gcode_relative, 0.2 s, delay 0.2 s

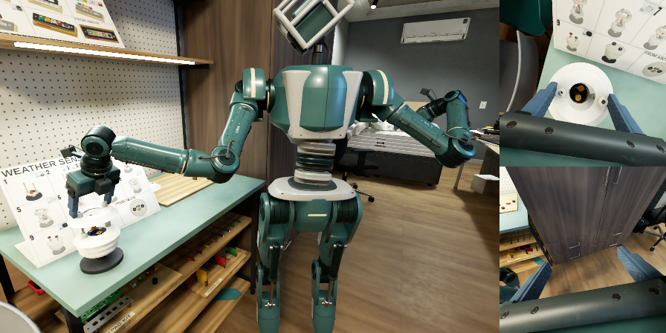R 265 -489 342, 70 48 -53, 66 -72 22, 110. L -220 667 183, 22 36 -91, 85 -52 0, 83. Base. Camera -868 270 504, 95 -5 -31, -5 -100 1

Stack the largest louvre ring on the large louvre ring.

T2 G91 G1 X0.0 Y0.0 Z-4.4 A0.0 B0.0 C0.0 S72.6
